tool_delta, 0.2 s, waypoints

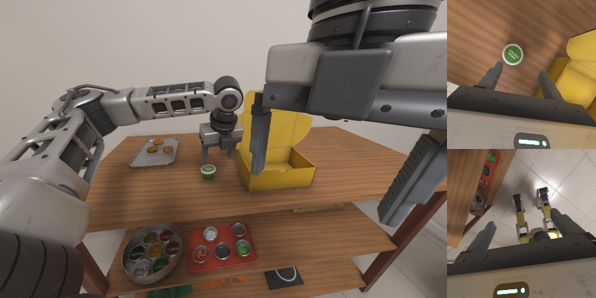R 93 103 130, 0 100 0, 81 0 -58, 110. L -18 242 427, -13 94 32, 93 0 37, 72. Base. Head 36 27. Camera 335, 0 45 89, 100 0 0

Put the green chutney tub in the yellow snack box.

R500500500 L513485518495499514500 B500500500
